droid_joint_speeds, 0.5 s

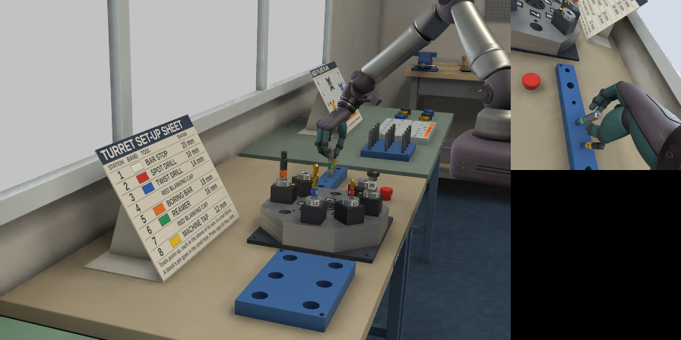R joints 48 56 31 86 18 43 -102, 560 -125 110, 0 0 -100, 50 86 0, 22, tips 15 28 124, 24 66 125, 6 65 125, -10 40 66, -21 39 60. Torso joints 741. Base. Camera -185 1636 590, 48 -83 -27, -86 -50 2

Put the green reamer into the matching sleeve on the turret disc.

[0.00, 0.01, 0.00, 0.00, 0.00, -0.01, -0.01, 0.92, 0.000, 0.010, 0.001, 0.000, -0.016, 0.000, 0.000, -0.017, 0.001, 0.000, 0.000, 0.000, 0.000, 0.000, 0.000, 0.000, 0.000, 0.000, 0.000]
